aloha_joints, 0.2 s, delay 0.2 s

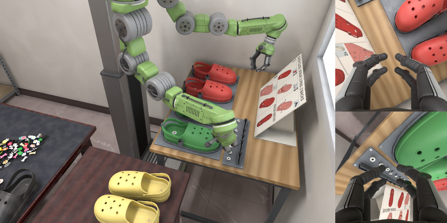R joints 24 -8 66 39 75 -132 -112, 497 -265 91, 3 46 -89, -79 56 25, 24, tips 18 -20 146, 18 20 147, -18 20 146, -18 -20 147. L joints 17 31 45 21 73 -148 19, 571 289 151, -21 -28 -94, -88 46 6, 16, tips 18 16 147, 18 -16 146, -18 -16 147, -18 16 147. Torso joints 721. Base. Camera 534 -1012 898, -28 70 -66, 94 34 -3
[0.290, 0.537, 0.781, 0.366, 1.272, -2.575, 0.339, 0.12, 0.018, 0.016, 0.147, 0.018, -0.016, 0.146, -0.018, -0.016, 0.147, -0.018, 0.016, 0.147, 0.422, -0.147, 1.159, 0.676, 1.312, -2.312, -1.963, 0.19, 0.018, -0.020, 0.146, 0.018, 0.020, 0.147, -0.018, 0.020, 0.146, -0.018, -0.020, 0.147, 0.721, 0.000, 0.000, 0.000]

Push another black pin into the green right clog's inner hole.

[0.290, 0.537, 0.781, 0.366, 1.272, -2.576, 0.339, 0.12, 0.018, 0.016, 0.147, 0.018, -0.016, 0.147, -0.018, -0.016, 0.147, -0.018, 0.016, 0.147, 0.436, -0.145, 1.225, 0.520, 1.389, -2.217, -1.540, 0.19, 0.018, -0.020, 0.146, 0.018, 0.020, 0.147, -0.018, 0.020, 0.146, -0.018, -0.020, 0.147, 0.721, 0.000, 0.000, 0.000]
